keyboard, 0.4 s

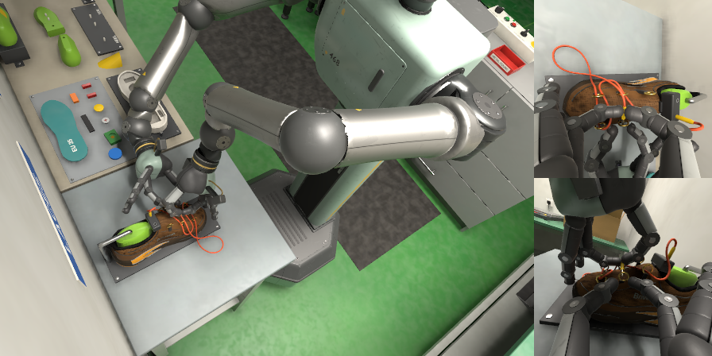R -65 872 390, 48 0 -88, -80 -39 -45, 13, tips 0 -16 145, 23 103 129, 0 15 147, -23 103 129. L -36 859 351, -28 82 -50, -78 -49 -38, 0, tips 0 11 129, 23 -90 139, 0 -7 131, -23 -91 138. Base. Camera 1779, 18 86 48, 98 -20 0

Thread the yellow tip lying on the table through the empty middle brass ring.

R> d1 s1 L> a8 f5 w9
